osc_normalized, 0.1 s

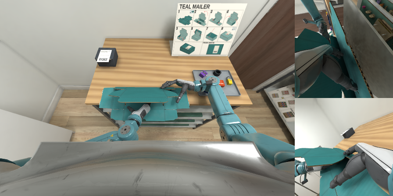R 413 -125 55, -60 76 -24, 79 61 -4, 96, tips 15 -12 123, 22 101 126, 5 110 125. L 376 50 13, 76 38 -53, -47 88 -5, 96, tips 14 13 122, 21 -106 124, 4 -106 125. Base. Head 0 62. Camera 123 0 548, 47 0 -88, 0 -100 0

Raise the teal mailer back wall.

[0.000, 0.000, 0.000, 0.000, 0.000, 0.000, -1.00, 0.000, 0.000, 0.000, 0.001, 0.017, -0.004, 0.000, 0.000, 0.000, 0.000, 0.000, 0.000, 0.000, 0.000, 0.000, -1.00, 0.000, -0.006, 0.001, 0.000, 0.000, 0.000, 0.000, 0.000, 0.000, 0.000, 0.000, 0.000, 0.000, 0.000]
